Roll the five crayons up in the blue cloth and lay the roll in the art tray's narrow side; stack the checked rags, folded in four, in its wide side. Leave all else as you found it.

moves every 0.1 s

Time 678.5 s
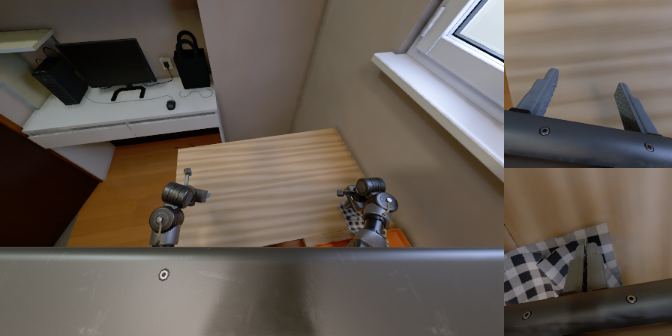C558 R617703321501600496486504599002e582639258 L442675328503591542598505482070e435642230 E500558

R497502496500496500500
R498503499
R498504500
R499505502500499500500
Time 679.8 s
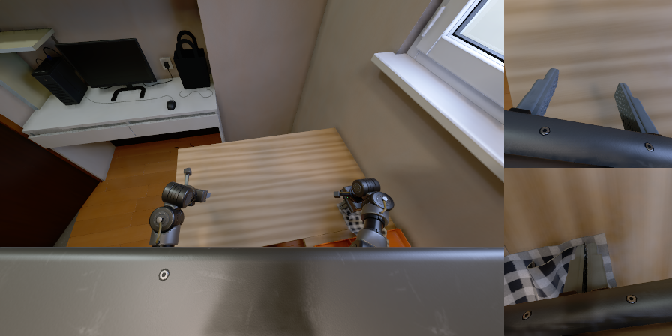C558 R616707322501600496482504598002e585638258 L442675328503591542598505482070e435642230 E500558

R500500501500499500510
R500500502500499500513
R499500503
R499500504500500500508
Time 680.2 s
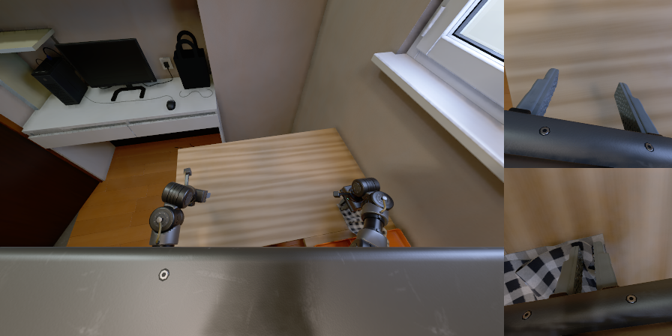C558 R615707323501600496481504598021e585638258 L442675328503591542598505482070e435642230 E500558

R499500505
R499500505500500500507
R499500505
R499498504
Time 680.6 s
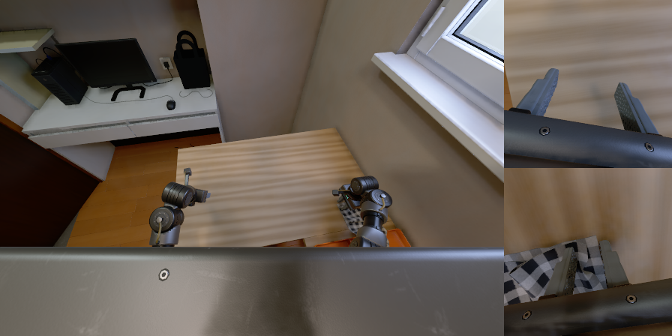C558 R615707325501600496481504598030e586638260 L442675328503591542598505482070e435642230 E500558

R500493503
R501487503
R502484502
R502484502500500500503
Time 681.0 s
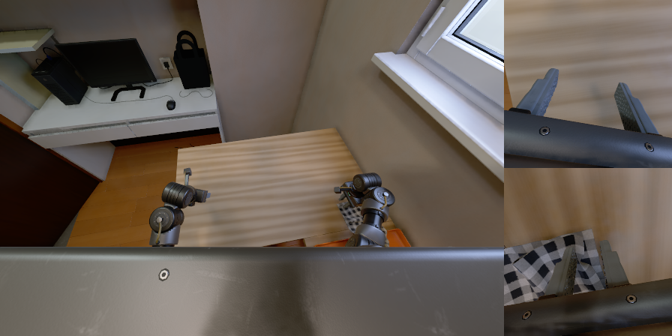C558 R615703326501600496481504598030e584638261 L442675328503591542598505482070e435642230 E500558

R501490501
hold
hold
hold
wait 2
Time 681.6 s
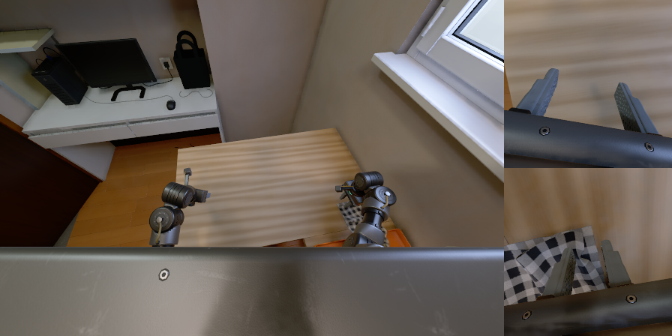C558 R616700326501600496481504598033e583638262 L442675328503591542598505482070e435642230 E500558

R503498500
R508495501
R514491503
R519489504500500500503
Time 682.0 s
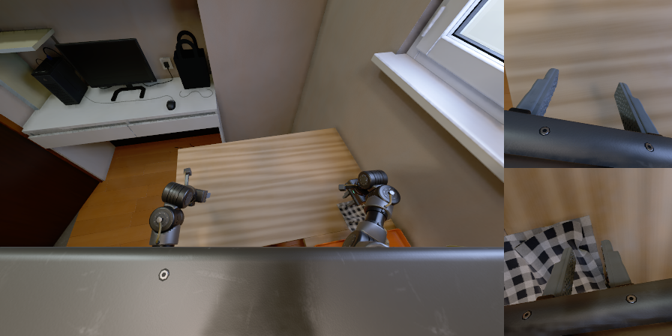C558 R619698327501600496481504598033e584637264 L442675328503591542598505482070e435642230 E500558

R521488504
R521488504
R516490503
R512492502
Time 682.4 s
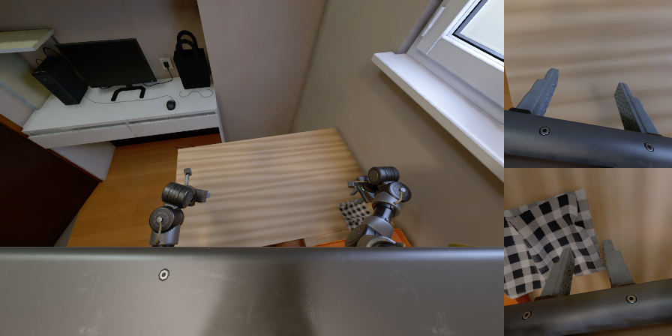C558 R627693328501600496481504598036e587635268 L442675328503591542598505482070e435642230 E500558

R506496501
hold
hold
hold
R500500500500504500500
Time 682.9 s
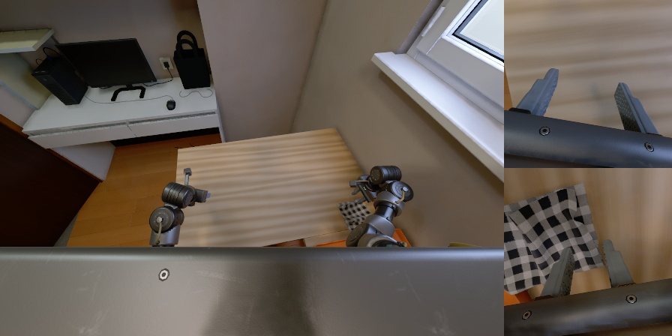C558 R628693328501600496481504598036e588635269 L442675328503591542598505482070e435642230 E500558

R500500500500508499500
R500500500500511499500
R500500500500512500500
R500500500500513500500
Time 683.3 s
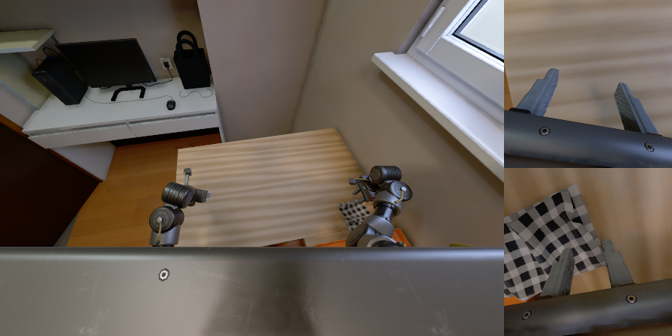C558 R628693329501600496497504600036e588635268 L442675328503591542598505482070e435642230 E500558

R500500500500514499500
R500501499500515499500
R500501499500515499500
R500500500500516499500
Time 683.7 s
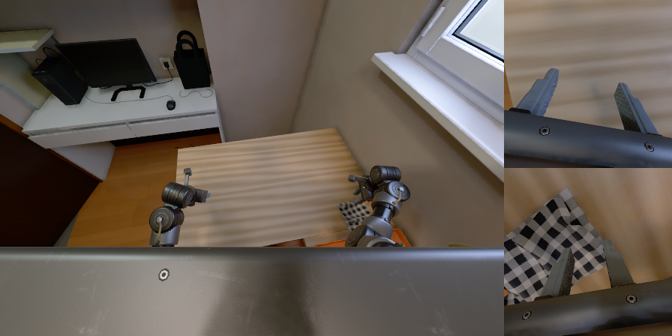C558 R628693328501600496515504599036e587635267 L442675328503591542598505482070e435642230 E500558

R500500500500517499500
R500500500500518500500
R501500500501518500500
R501500500501518499500
